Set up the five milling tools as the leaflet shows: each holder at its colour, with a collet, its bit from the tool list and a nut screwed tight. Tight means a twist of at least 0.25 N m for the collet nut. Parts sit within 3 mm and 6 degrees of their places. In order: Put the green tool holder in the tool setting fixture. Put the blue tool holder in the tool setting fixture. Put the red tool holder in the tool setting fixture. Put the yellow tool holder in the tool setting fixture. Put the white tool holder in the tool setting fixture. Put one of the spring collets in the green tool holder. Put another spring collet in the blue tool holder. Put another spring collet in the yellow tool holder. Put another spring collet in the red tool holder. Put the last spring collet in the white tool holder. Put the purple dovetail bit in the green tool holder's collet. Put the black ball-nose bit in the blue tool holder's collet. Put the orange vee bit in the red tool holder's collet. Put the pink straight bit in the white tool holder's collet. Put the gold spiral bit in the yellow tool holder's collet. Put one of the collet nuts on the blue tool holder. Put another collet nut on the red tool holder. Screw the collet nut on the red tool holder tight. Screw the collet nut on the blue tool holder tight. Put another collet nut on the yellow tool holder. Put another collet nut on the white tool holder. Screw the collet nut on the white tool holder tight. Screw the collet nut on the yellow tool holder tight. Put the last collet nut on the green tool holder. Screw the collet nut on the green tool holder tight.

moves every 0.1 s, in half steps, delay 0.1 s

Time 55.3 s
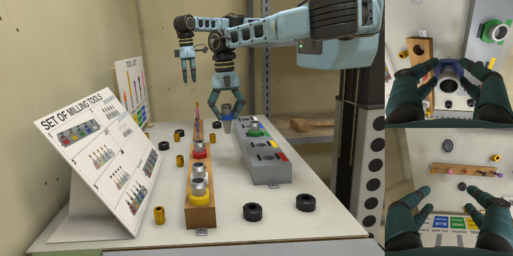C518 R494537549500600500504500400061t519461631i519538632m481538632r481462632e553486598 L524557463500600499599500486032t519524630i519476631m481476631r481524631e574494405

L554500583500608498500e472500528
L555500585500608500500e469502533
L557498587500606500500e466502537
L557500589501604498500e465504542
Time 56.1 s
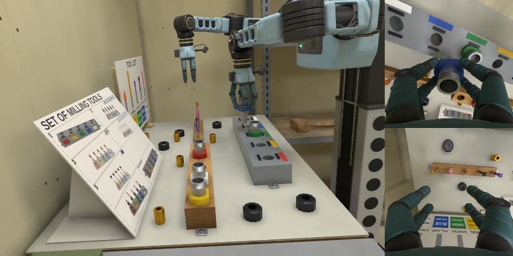C518 R494537549500600500504500400061t519461631i519538632m481538632r481462632e553486598 L543559493500600499519499402032t519524630i519476631m481476631r481524631e562495420

L539526556500548500500
L524526531502530500500
L511518512502514500500
hold
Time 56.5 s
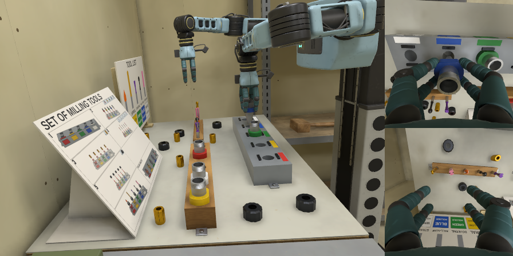C518 R494537549500600500504500400061t519461631i519538632m481538632r481462632e553486598 L548564501500600499496499400032t519524630i519476631m481476631r481524631e559497426

hold
hold
hold
L502504500
L501512498i501543475m501542475r501457475
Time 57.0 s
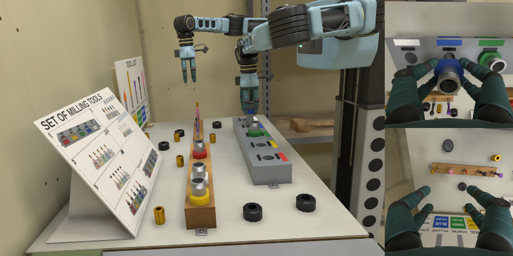C518 R494537549500600500504500400061t519461631i519538632m481538632r481462632e553486598 L548565501500600500496500400032t519524630i519476631m481476631r481524631e559498426

L501522498i501543475m501542475r501457475
L502530500i501543475m501542475r501457475
R504498499 L502534500i501543475m501542475r501457475
L502536500i501543475m501542475r501457475
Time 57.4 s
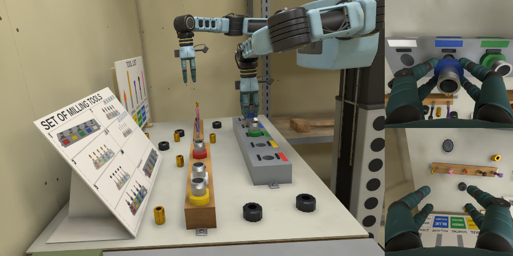C518 R494537549500600500504500400061t519461631i519538632m481538632r481462632e553486598 L548571500500600500496500400032t519524630i519476631m481476631r481524631e559501426

L502532500i501543475m501542475r501457475
L502528500i501543475m501542475r501457475
L502520500i501543475m501542475r501457475
L502516500i501543475m501542475r501457475
